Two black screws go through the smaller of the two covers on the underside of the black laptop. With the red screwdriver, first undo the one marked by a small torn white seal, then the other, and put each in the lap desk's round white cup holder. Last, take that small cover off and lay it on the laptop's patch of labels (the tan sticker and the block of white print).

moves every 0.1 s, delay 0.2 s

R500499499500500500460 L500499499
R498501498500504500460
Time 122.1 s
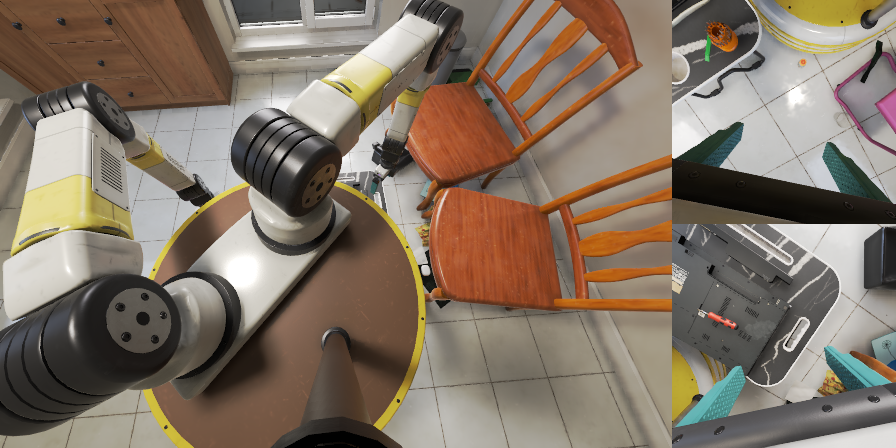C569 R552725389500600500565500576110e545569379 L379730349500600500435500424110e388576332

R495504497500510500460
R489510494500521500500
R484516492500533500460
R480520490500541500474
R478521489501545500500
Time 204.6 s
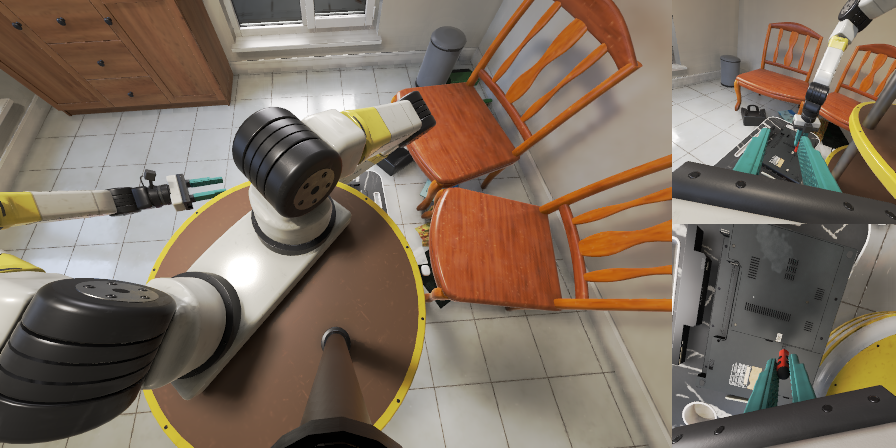C569 R497750366500600500545500411016e547610366 L404668355585534539542500409040e340571280

R501500499501554500500e504506489
R500500499500554500500e499501500
R500500499500551500500e498499504
R500502499500532500500e497501503
R500504499501507500500e496501505
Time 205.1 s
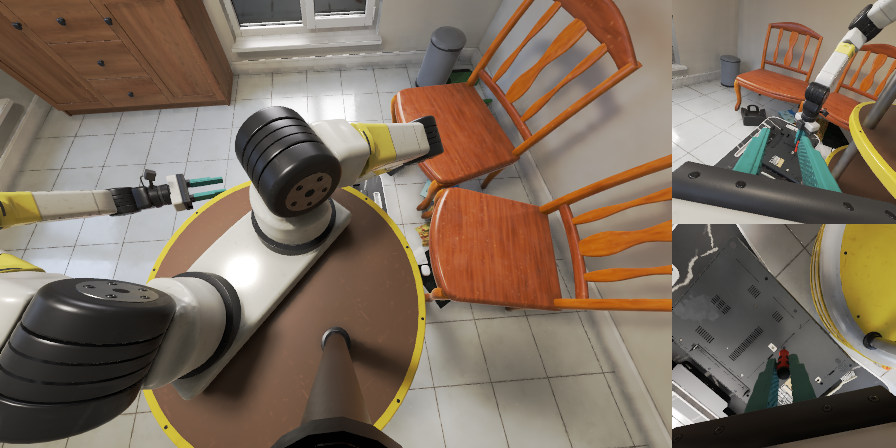C569 R497750366500600500446500416016e553615353 L404668355585534539542500409040e340571280

R500503500501479500500e488492522
R500503500500456500500e477484540
R500503500500445500500e469481546
R499503500500443500500e464483544
R499503500500444500500
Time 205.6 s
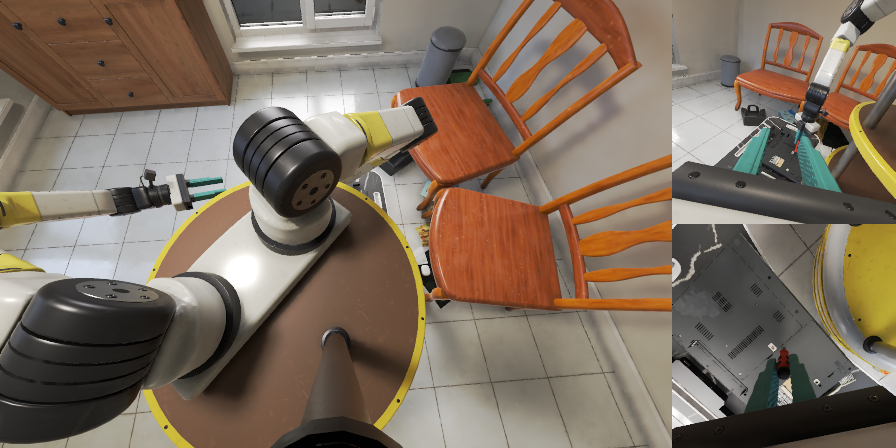C569 R497751366500600500468500405016e549611363 L404668355585534539542500409040e340571280

R499503500500444500500
R499503500501443500500
R499503500501443500500
R499503500500444500500e458496522
R499503500500444500500
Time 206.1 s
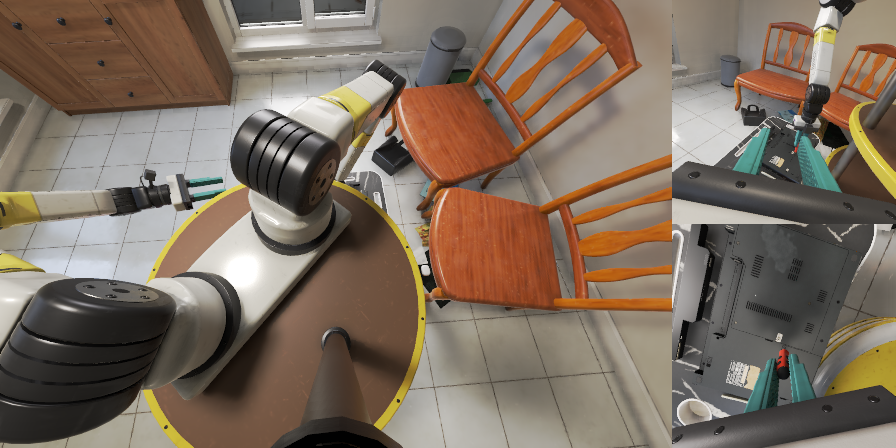C569 R497751366500600500566500425016e529602384 L404668355585534539542500409040e340571280

R500503499500443500500
R500503499500443500500
R500503499500443500500
R500503500500444500500e462504506
R499503500500444500500e463505504
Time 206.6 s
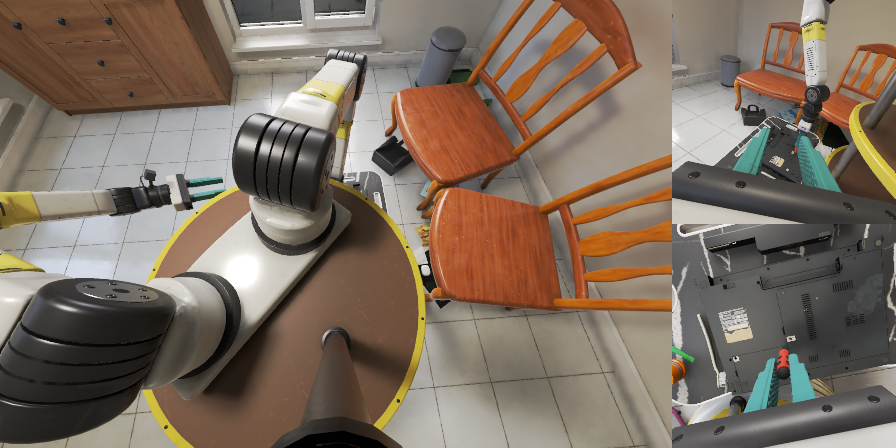C569 R497751366500600500598500520016e507600394 L404668355585534539542500409040e340571280

R500503499500443500500
R500503499501443500500
R500503499501444500500
R499503500500444500500
R499503500500443500500
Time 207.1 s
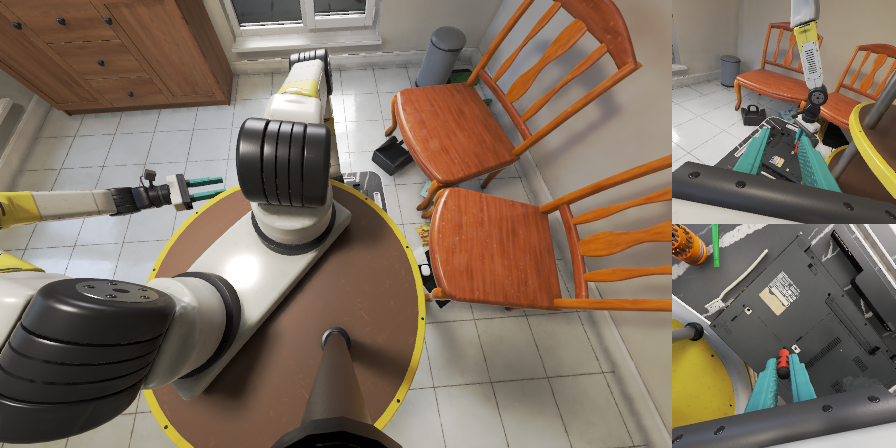C569 R497750366500600500532500595016e485601397 L404668355585534539542500409040e340571280

R500503499500443500500e448517484
R500503499500443500500e449520479
R500503499500444500500e449522474
R500503500500444499500e454523471
R500503500500443499500e472515480
